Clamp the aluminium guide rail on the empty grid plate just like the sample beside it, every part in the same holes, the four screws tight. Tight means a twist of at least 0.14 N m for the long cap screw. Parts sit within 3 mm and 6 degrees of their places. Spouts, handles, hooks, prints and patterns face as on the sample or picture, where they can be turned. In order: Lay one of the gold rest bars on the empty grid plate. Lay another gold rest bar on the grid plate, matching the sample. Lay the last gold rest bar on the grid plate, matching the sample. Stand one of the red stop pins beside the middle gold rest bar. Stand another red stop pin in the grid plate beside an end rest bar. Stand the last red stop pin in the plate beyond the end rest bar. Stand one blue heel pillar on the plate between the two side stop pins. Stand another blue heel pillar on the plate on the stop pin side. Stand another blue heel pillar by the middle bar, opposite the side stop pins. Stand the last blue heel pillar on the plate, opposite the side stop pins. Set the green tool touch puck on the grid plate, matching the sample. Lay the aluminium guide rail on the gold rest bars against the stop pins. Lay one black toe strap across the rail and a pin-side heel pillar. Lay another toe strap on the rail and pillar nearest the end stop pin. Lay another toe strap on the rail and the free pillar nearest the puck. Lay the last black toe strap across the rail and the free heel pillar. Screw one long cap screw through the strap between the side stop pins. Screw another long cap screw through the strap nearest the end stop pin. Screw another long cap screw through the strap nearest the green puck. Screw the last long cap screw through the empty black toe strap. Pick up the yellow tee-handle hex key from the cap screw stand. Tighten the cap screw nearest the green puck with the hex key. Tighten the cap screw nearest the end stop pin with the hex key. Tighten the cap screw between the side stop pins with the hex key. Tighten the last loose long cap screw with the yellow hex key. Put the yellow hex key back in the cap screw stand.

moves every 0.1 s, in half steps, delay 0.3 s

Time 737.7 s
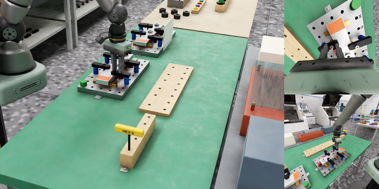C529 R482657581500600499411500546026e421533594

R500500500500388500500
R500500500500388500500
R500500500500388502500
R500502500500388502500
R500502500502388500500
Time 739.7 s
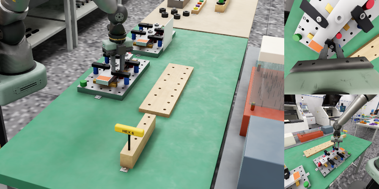C529 R482657581500600500576500565026e419535565

hold
hold
hold
R498500500500550500500
R498500500500598500500
R498500500500614500500
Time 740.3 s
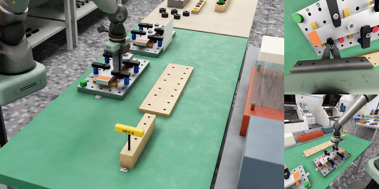C529 R482657581500600500555500584010e419535563

R500500500500616500500
R500500500500616500500
R500500500500614500500e499496522
R500500500500614500500
R500500500500614500500
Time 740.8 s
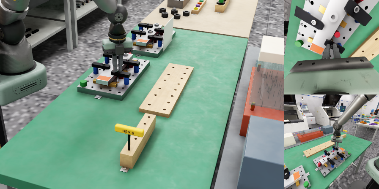C529 R482657581500600500600500507010e419533572

R500500500500614500500
R500500500500614500500
R500500500500614500500
R500500500500614500500
R500500500500616500500
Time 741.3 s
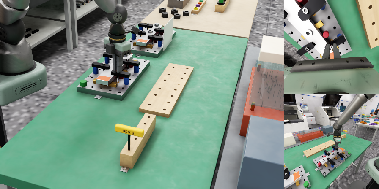C529 R482657581500600500552500415010e420533579

R500500500500614500500
R500500500500614500500
R500500498500614500500e502500516
R500500498500614500500
R500500498500614500500
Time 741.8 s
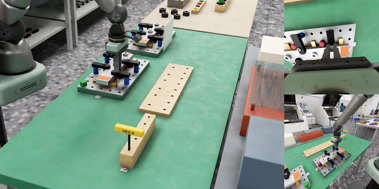C529 R482657581500600500447500415010e420532586

R500500498500614500500
R500500498500614500500
R500500498500616500500
R500500498500614500500
R500500498500614500500
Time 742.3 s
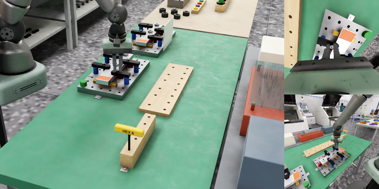C529 R482657581500600500400500508010e421533593

R498500498500606500500e501504522
R498500498500566500500
hold
hold
R498500500500500500500
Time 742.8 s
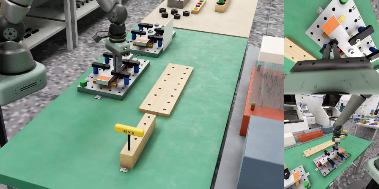C529 R482657581500600500456500590010e421534599

hold
hold
R498500498500498500515
hold
R500502500
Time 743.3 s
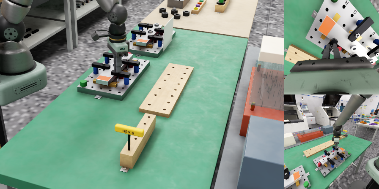C529 R482657581500600500460500592010e421534599

hold
R500496500
R500482500
R501468494
R505464458500492500500
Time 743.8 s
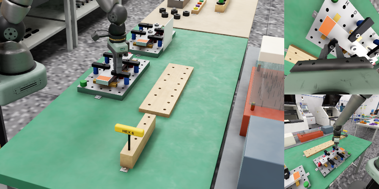C529 R482657581500600500459500591025e421534599

R512466417500482502500
R515474391500478502500
R516482385500476500540
R517484381500476500540
R515484379500476500540
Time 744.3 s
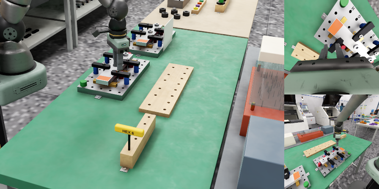C529 R484648568500600500451500587025e420533593

R517484381498476500540
R517484381498476500536
R517484381500476500500e528524437
R517484381500476498500
R517482381500476498500
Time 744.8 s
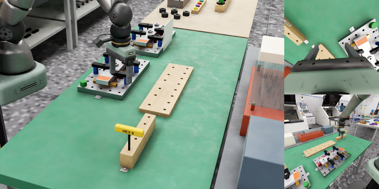C529 R489644535500600500432500574110e429538580

R516482383500476500500
R517484381498476500500
R517484381498476500500
R517484381500476500500
R517486381500476498500
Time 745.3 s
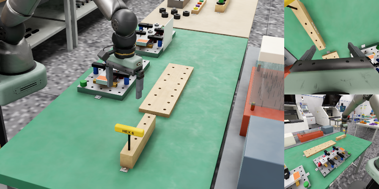C529 R493639502500600500417499556110e436548560

R516490383498478498500
R515496391498478500500
R510510433500486500500
R505522478
R504518500
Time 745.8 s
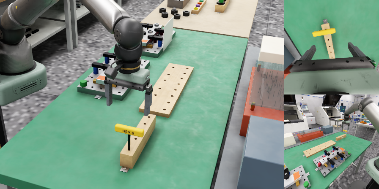C529 R498635469500600500407500536110e442569536

R502512500
hold
hold
hold
hold
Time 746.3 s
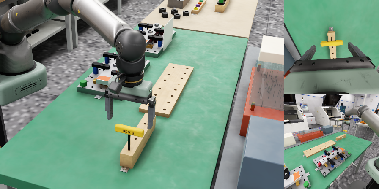C529 R499639463500600500405500532110e442572533

R500520500
R500538500
R500544500
R500540500
R500524500
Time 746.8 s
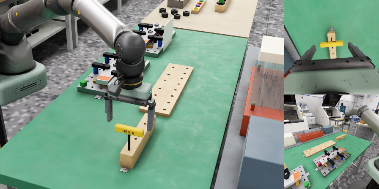C529 R499643463500600500405500532110e443573533

hold
hold
R500500500500500500460
R500500500500500500460
R500500500500500500460
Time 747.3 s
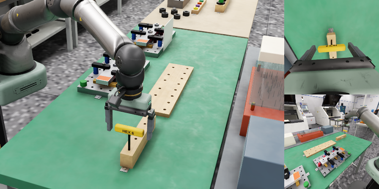C529 R498649463500600500405500532110e444574533

R500500500500500500490
R500500500500500500490
R500500500500500500490
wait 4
R500480500
R500458500
R500436500
R500426502500498500500
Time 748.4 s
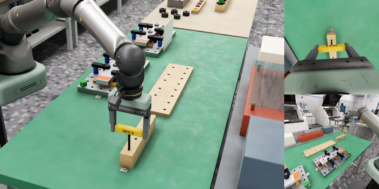C529 R499647463500600500405500532086e443574533

R496436516500486500500
R492454535500472500500
R487474559500456500500
R482486578500440500500
R479492588500432500500
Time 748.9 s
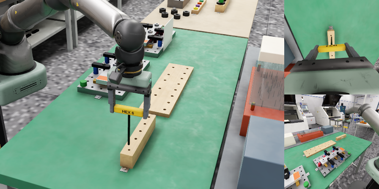C529 R498631467500600500402500522086e440566537

R479494588500430500500
R479496590500428500500
R479494590500428502500
R479494588500430502500
R479494588502430500500
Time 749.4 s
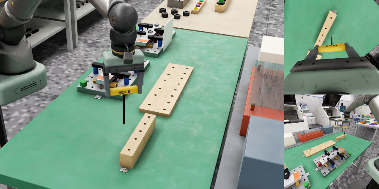C529 R492629491501600500409501459086e430546553

R479494590502430500500
R479494590500430500500e452466530
R479494590500430502500
R479494588500430502500
R479494590502430500500
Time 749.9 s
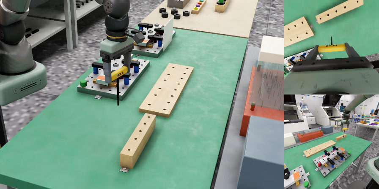C529 R486627516501600500456500410086e417534564

R479494590502428500500
R479494588500430500500
R481496588500430500500
R479494588500430500500
R479494590500430502500
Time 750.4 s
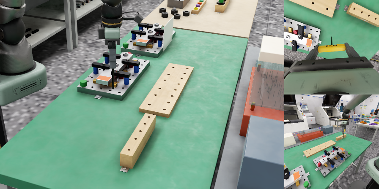C529 R480626541500600500523500403086e405528573

R479494590502430502500
R479496590502428500500
R479496588500428500500
R479494588500430500500
R479494590502430500500
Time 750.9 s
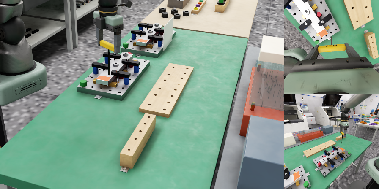C529 R474624566500600500580500439086e395524581

R479494588502432500500
R482502578500438500500
R486508567500448500500
R488516545500464500500
R495520522500482500500
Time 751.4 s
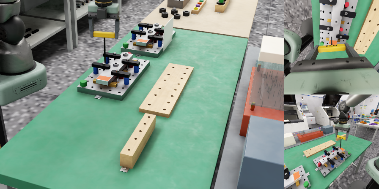C529 R469624590500600500600500501086e388523587

R499518508502494500500
R500512502
hold
hold
hold
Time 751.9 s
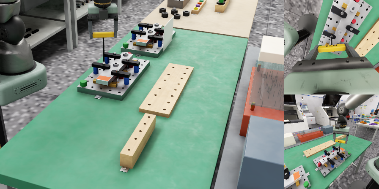C529 R467628596500600500598500519086e389523587

R500504500498500500500
R500508502
R500510502498500500500
R500508500498504500500
R500508500500518502500
R500508500500532502500
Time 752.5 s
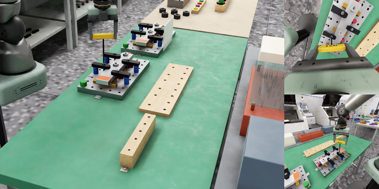C529 R467629596500600499598500518086e390523587

R500506500500538500500
R500502500500544500500
R500502500500568500500
R500502500500594500500
R500502498500606500500
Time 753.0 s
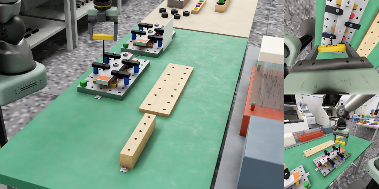C529 R467630596500600499599500489086e391524587

R500502498502608500500
R500502498500608500500
R500502500500608500500
R500502498500610500500
R500502498500610500500
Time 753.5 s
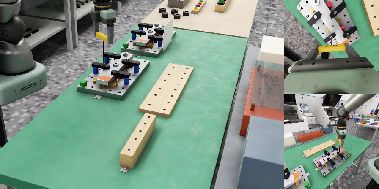C529 R467630596500600500546500411086e391524587

R500502498500608500500
R500502498500604500500
R500502498500582500500
R500502498500554500500
R500502498500530500500
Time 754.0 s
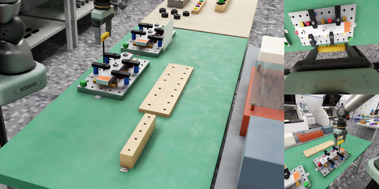C529 R467630596500600500449500414086e391524587

hold
hold
R500502498500494500500
R500500498500486500500
R500494498500490500500
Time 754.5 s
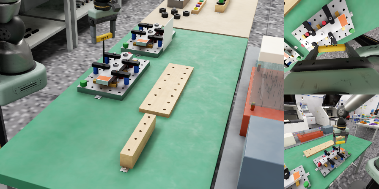C529 R467630596500600500431500428086e391524587

R500486500
R500476500500498500500
R502468502500494500500
R505472511500470500500
R507480523500442500500
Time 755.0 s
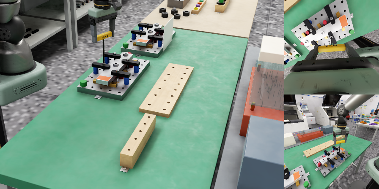C529 R467627596500600501436500423086e389523588

R509490527500430500500
R508498529500430500500
R509500527500432500500
R509500527500432500500
R509500527500430500500
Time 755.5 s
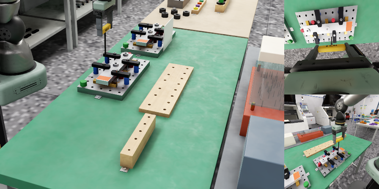C529 R469623602499600500481500402086e390523588

R509500527500430500500
R509500527500432500500
R509500527500432500500
R510500530500430500500
R510500530500430498500
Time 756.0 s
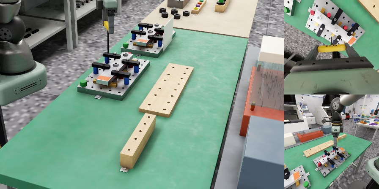C529 R471623609499600500546500411086e393524589

R509502527500430498500
R509500527500430500500
R509500527500432500500
R509502527500432500500
R509506525500434500500
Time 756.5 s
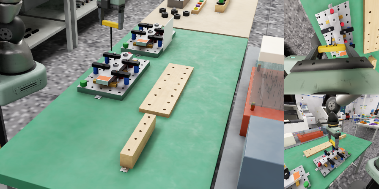C529 R474623617500600499591500460086e397525590

R509512523500442500500
R504518517500460500500
R501522508500478500500e517504494
R500518502
R502510500
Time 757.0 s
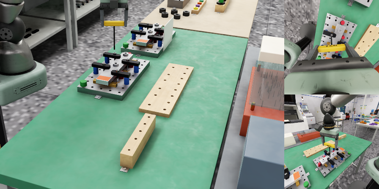C529 R476626624500600499599500514086e402526591

R500504500
R500500498500500500500
hold
hold
R500502500
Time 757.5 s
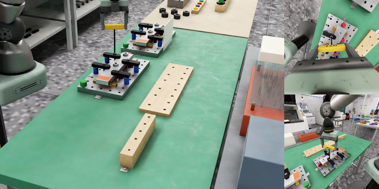C529 R476628624500600499598500518086e404526590

R500506500
R500510500
R500510500500502500500
R498508500500516500500
R500508500500530500500
R500508500500538500500
